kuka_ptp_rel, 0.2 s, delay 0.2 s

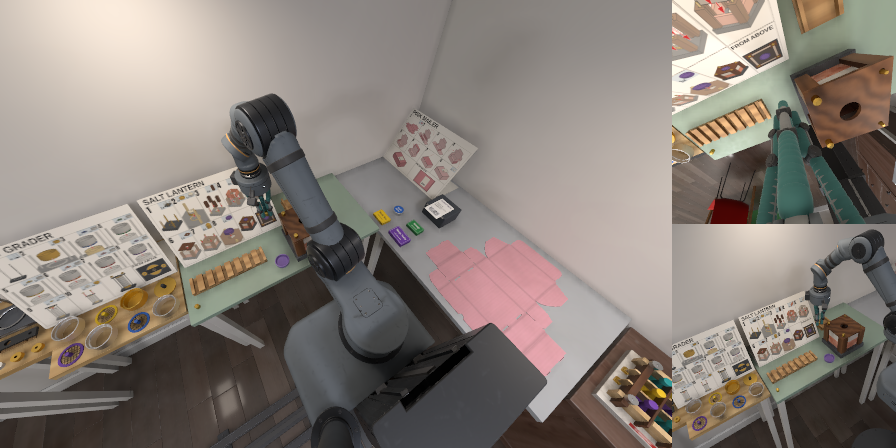R joints -1 -10 34 99 -14 53 -22, 598 76 182, 2 1 -100, 32 -95 0, 14. Torso joints 875. Base. Camera 3 131 839, 50 -31 -81, -52 -85 0

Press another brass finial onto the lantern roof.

PTP_REL {A1 4.33, A2 1.34, A3 -2.06, A4 -0.02, A5 -0.76, A6 2.51, A7 -6.45}
GRIP(7.7)
